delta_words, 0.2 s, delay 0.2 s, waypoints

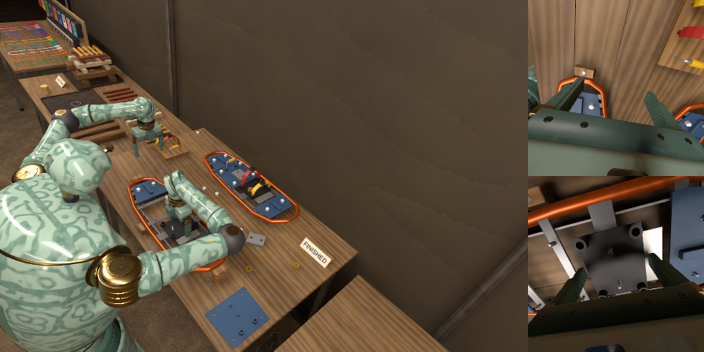R -203 964 859, 1 100 0, 67 -1 -74, 104. L -400 877 1198, 0 100 0, 74 0 67, 102. Base. Camera 1829, 8 62 78, 99 -12 0

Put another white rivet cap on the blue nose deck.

R right 2 up 10 tipaway 0 L right 0 tipaway 0 B500500500
